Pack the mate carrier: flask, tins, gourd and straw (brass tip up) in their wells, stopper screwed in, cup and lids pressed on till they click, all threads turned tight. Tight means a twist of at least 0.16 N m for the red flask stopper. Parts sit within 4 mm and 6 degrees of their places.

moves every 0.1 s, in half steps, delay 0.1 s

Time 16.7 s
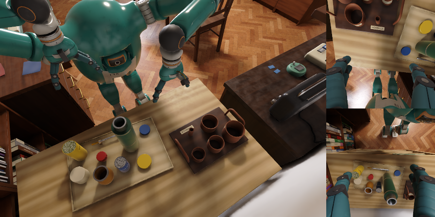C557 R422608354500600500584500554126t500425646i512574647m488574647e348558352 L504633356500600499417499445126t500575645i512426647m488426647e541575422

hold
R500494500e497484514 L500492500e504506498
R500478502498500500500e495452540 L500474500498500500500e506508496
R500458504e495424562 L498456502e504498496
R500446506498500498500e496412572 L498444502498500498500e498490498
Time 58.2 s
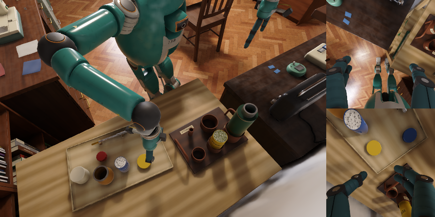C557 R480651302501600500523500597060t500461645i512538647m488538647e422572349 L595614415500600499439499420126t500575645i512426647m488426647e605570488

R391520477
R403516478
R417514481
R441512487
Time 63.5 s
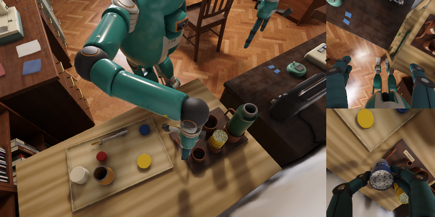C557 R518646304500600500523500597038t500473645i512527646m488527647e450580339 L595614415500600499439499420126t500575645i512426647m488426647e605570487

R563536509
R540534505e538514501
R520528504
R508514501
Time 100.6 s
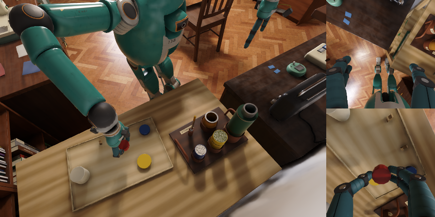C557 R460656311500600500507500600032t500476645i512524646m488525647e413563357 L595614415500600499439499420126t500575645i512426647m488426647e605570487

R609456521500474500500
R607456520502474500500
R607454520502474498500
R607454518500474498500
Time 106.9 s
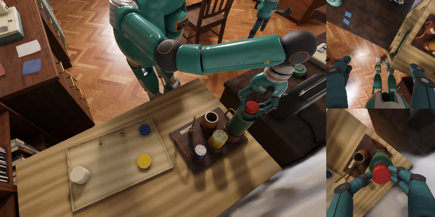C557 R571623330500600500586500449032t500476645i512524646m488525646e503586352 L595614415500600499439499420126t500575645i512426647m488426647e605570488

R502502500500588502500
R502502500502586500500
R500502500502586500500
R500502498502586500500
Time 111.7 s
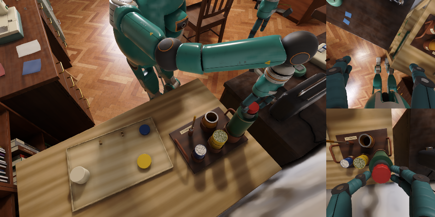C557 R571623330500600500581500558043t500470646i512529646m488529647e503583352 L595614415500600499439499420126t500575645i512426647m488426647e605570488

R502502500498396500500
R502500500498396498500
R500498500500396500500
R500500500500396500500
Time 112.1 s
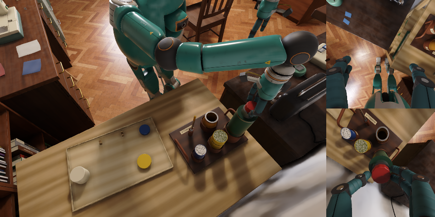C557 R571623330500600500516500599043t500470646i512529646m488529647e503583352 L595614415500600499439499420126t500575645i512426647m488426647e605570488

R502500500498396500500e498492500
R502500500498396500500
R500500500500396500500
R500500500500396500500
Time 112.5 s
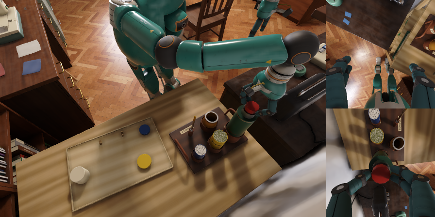C557 R572623330500600500441500581043t500470646i512529646m488529647e503582352 L595614415500600499439499420126t500575645i512426647m488426647e605570488

R500500500500416498500
R500500502500458498500
R500500500
hold
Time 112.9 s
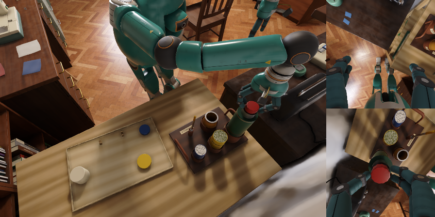C557 R572623330500600500415500552043t500470646i512529646m488529647e502582352 L595614415500600499439499420126t500575645i512426647m488426647e605570488

Rt500505500i500496500m500495500
hold
Rt500505500i500496500m500495500
Rt500499500i500496501m500495500
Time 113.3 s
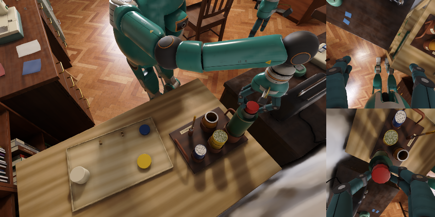C557 R572623330500600500415500553037t500472646i512526646m488526647e503582352 L595614415500600499439499420126t500575645i512426647m488426647e605570488

Rt500499500i500496501m500500499
Rt500502499i500501500m500499499
Rt500511497i500496498m500494498
Rt500519494i500490496m500488497
Rt500519494i500488496m500486497
Ri500488496
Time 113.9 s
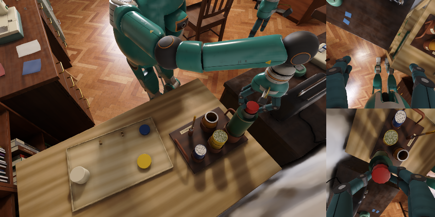C557 R572623330500600500415500553033t500474645i512524646m488524646e503582352 L595614415500600499439499420126t500575645i512426647m488426647e605570488

Rm500486496
Rt500518494i500487497
Rm500485496
R500500500500516502500t500519493i500487496
R500502500500552502500t500520493i500486496
R500504500500578500500m500484496
R498504500500586500500i500486495m500484495
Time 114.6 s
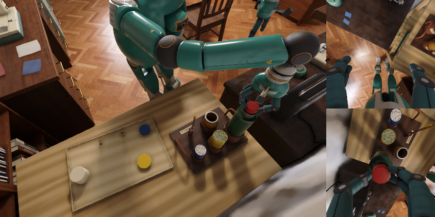C557 R572623330500600500426500567032t500474645i512524646m488524646e503582352 L595614415500600499439499420126t500575645i512426647m488426647e605570488

R498504500500588500500t500522492i500484495m500483495
R500504500500590500500t500524491i500483494m500482494
R500502500502590500500
R500502500502588502500
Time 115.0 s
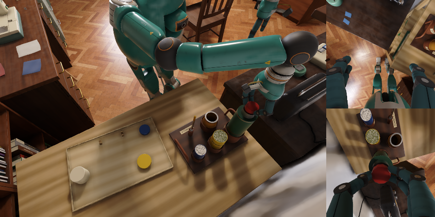C557 R572623330500600500492500600032t500475645i512523646m488524646e503584352 L595614415500600499439499420126t500575645i512426647m488426647e605570488

R500502500500588502500
R498502500500588500500
R498502500502588500500
R500502500502588500500
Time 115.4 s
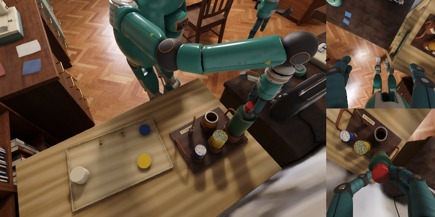C557 R571623330500600500548500588032t500475645i512523646m488524646e503585352 L595614415500600499439499420126t500575645i512426647m488426647e605570488

R500502500500590500500
R500502500500588500500
R500502500502588500500
R500502500502590500500
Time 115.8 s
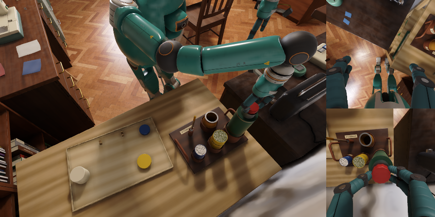C557 R571623330500600500595500531032t500475645i512523646m488524646e504587352 L595614415500600499439499420126t500575645i512426647m488426647e605570488

R500502500502588500500
R500502500502588500500
R500502500502590500500
R500502500500588500500
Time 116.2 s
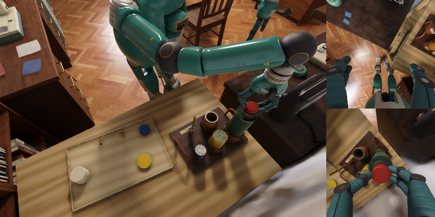C557 R572624330500600500596500472032t500475645i512524646m488524646e504588353 L595614415500600499439499420126t500575645i512426647m488426647e605570488

R500502500500588502500
R500500500502588500500
R500502500502588500500
R500502498500590500500
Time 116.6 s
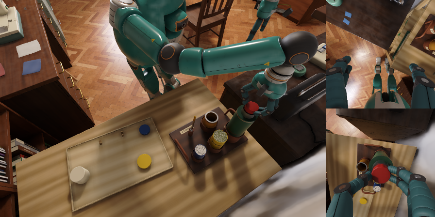C557 R572624330500600500551500414032t500475645i512523646m488524646e505590353 L595614415500600499439499420126t500575645i512426647m488426647e605570488

R500502498500590500500
R498502500500588500500
R498502500502588500500
R500502498502590500500
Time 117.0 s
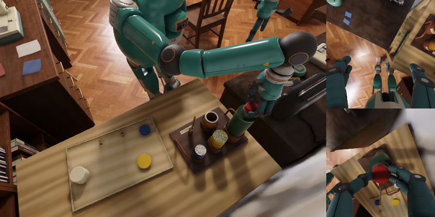C557 R572624330500600500494500400032t500475645i512523646m488524646e506591354 L595614415500600499439499420126t500575645i512426647m488426647e605570488

R502502498502588500500
R500502500500588500500
R500502500500588500500
R500502498502588500500
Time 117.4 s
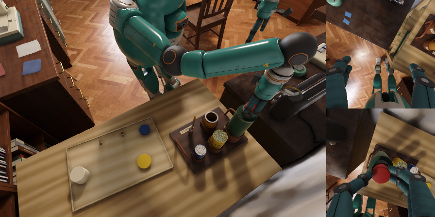C557 R572624330500600500427500432032t500475645i512523646m488524646e507594355 L595614415500600499439499420126t500575645i512426647m488426647e605570488

R500502498502588500500
R500502500500588500500
R500502500500558500500
R500502500500522500500
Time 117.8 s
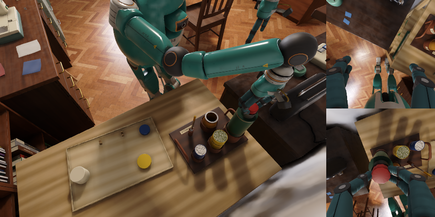C557 R572624330500600500401500483032t500475645i512523646m488524646e508594356 L595614415500600499439499420126t500575645i512426647m488426647e605570488

R500500500
hold
Rt500520493i500486495m500484495e494492494
Rt500508498i500494499m500493499
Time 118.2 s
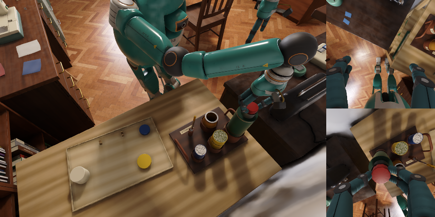C557 R572624330500600500400500493032t500475645i512523646m488524646e508594356 L595614415500600499439499420126t500575645i512426647m488426647e605570488

Rt500499500i500501500m500501500
Rt500498500i500502500m500502500
R500502500t500498500i500503500m500503500
Rt500498500i500503500m500504500
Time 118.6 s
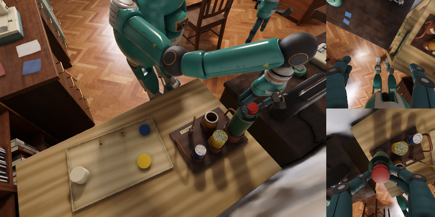C557 R572624330500600500400500493037t500472646i512525646m488526646e507593355 L595614415500600499439499420126t500575645i512426647m488426647e605570487

Rt500498500i500503500m500503500
hold
Rm500501500
R500500502500488500500i500501500m500501500
R498498504500470500500i500501500
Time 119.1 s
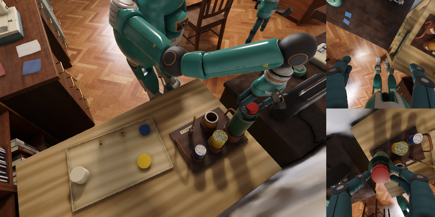C557 R572624330500600500400500492042t500470646i512528646m488529647e507593355 L595614415500600499439499420126t500575645i512426647m488426647e605570488

R498498502500440500500e491486491
R500498502500412500500i500501500e483468487
R498500500500400500500e481464486
R498500500500396500500
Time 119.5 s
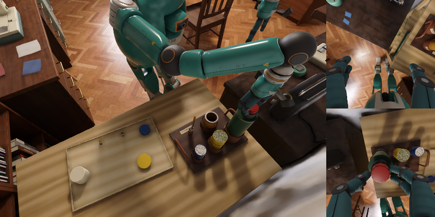C557 R572624330500600500418500443043t500470646i512529646m488529647e504588352 L595614415500600499439499420126t500575645i512426647m488426647e605570488

R500500502500394500500
R500500502500394498500
R500500500498394498500
R498502498498398500500
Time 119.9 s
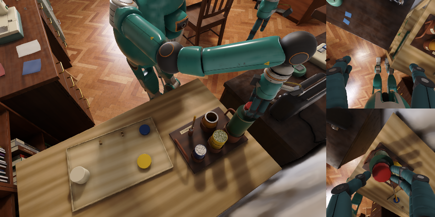C557 R571624330500600500483500401043t500470646i512529646m488529647e503587352 L595614415500600499439499420126t500575645i512426647m488426647e605570488

R500500500500430500500
R500500500500472500500
hold
Rt500503500i500498500m500498500
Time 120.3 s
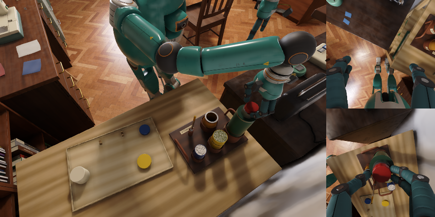C557 R571624330500600500525500403043t500470646i512529646m488529647e503587352 L595614415500600499439499420126t500575645i512426647m488426647e605570488

Rt500505500i500496500m500495500
Rt500505500i500496500
Rt500505500i500501500m500495500
Rt500502500i500501500m500500499
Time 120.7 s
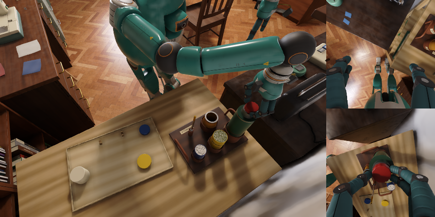C557 R571624330500600500525500403036t500474646i512528647m488526647e503587352 L595614415500600499439499420126t500575645i512426647m488426647e605570488

Rt500512496i500490498m500491498
Rt500525489i500479494m500480493
Rt500528487i500477493m500476492
Ri500477493
Rt500527488
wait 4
R502498502
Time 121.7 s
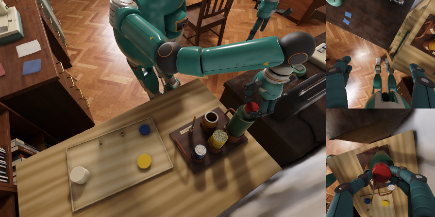C557 R571624330500600500525500403031t500477645i512526646m488524646e503587352 L595614415500600499439499420126t500575645i512426647m488426647e605570488

hold
hold
hold
R500500502502508500500
R502506502502530500500
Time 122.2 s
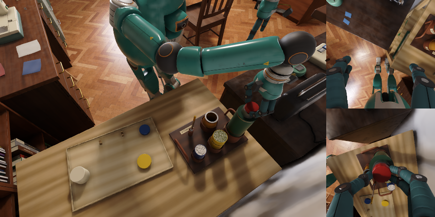C557 R571624330500600500525500403031t500477645i512526646m488524646e503587352 L595614415500600499439499420126t500575645i512426647m488426647e605570488

R502512500500550500500
R500518500500556500500t500529487i500476492m500476492
R500522498502558502500t500532484i500473490m500473490
R502524498502558502500t500535481i500470488m500470488
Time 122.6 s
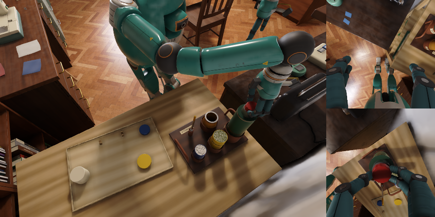C557 R572624331501600499488499401031t500477645i512526646m488524646e503589352 L595614415500600499439499420126t500575645i512426647m488426647e605570488

R502526498502558502500t500537479i500469488
R500526496504558502500m500470488
R500526496504560502500
R500526496504560502500
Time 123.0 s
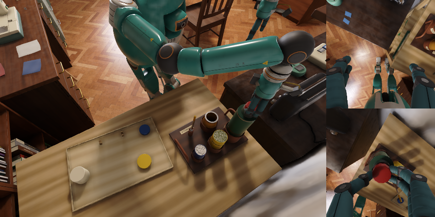C557 R572624331501600499448500415031t500477644i512525646m488524645e505589353 L595615415500600499439499420126t500575645i512426647m488426647e605570487

R500526496504558500500
R502526496504558500500
R502526496504554502500
R500526496504538500500
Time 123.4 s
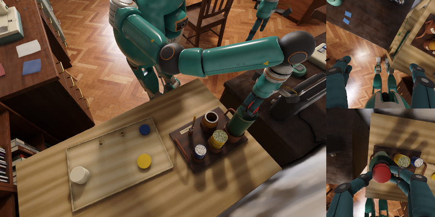C557 R572624331500600499420500440031t500477644i512525645m488524645e505590353 L595615415500600499439499420126t500575645i512426647m488426647e605570487

R500526496502526500500
R500526496502522500500
R500526496504522500500
R500526496504522498500
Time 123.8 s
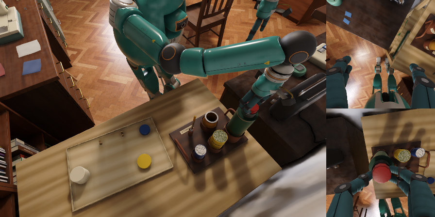C557 R572624331500600499408499461031t500477644i512525645m488524645e506590354 L595614415500600499439499420126t500575645i512426647m488426647e605570487

R502502498500494500500 L502502496
hold
hold
hold
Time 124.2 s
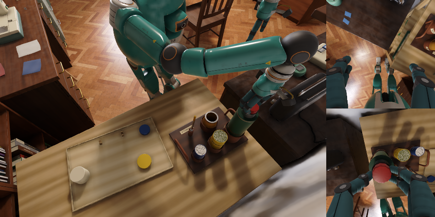C557 R573624331499600498408498460031t500477644i512526646m488524646e506590354 L595615415500600499439499420126t500575645i512426647m488426647e605570487

hold
Rt500524490i500480494m500481494
Rt500504499i500496500m500497500
Rt500499500i500501500m500501500
Rt500498500i500502500m500502500 L500502500
Rt500497500i500503500m500503500
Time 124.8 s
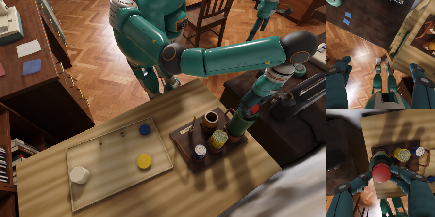C557 R573624331499600499408499460036t500474645i512528646m488526646e506590354 L595614415500600499439499420126t500575645i512426647m488426647e605570487

Rt500494500i500505500m500505500
Rt500493500i500505500m500506500
Ri500502500m500504500
hold
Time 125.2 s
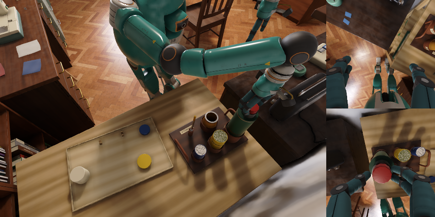C557 R573625331500600499408499460047t500468645i512532646m488532646e506590354 L595614415500600499439499420126t500575645i512426647m488426647e605570487

hold
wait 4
R500504500
hold
hold
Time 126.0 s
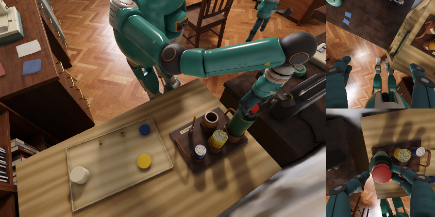C557 R573625331500600499408499460048t500467645i512532646m488532646e506591354 L595614415500600499439499420126t500575645i512426647m488426647e605570488

hold
R500490500
R498478500
R490464497500498500500e492472495
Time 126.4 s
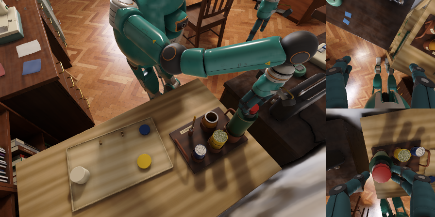C557 R573623331500600499408499460048t500467645i512532646m488532646e506589354 L595615415500600499439499420126t500575645i512426647m488426647e605570487

R478454494500496500500t500495500i500505500m500505500e477460486
R453456486500494500500t500487500i500512500m500512500e450462470
R429470480500490500500e421470456
R406494473500486500500i500508500e392474447
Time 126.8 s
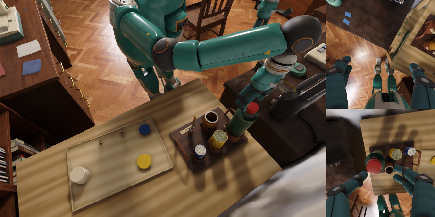C557 R563614328500600498410499456067t500457645i512541647m488541646e496581348 L595615415500600499439499420126t500575645i512426647m488426647e605570487

R390514469500482500500e373474452
R382530469502482500500e368484464
R384538469502482500500e375496476
R386542467502482502500e381506487
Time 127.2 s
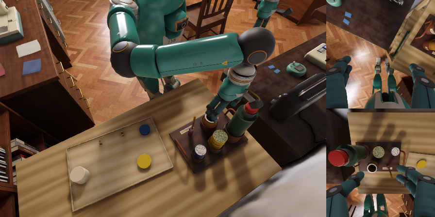C557 R538619321500600498417499444073t500454645i512544647m488544646e467578340 L595614415500600499439499420126t500575645i512426647m488426647e605570488

R386540467500482502500
R386538467500482500500
R386538469500484500500
R386540469500484500500
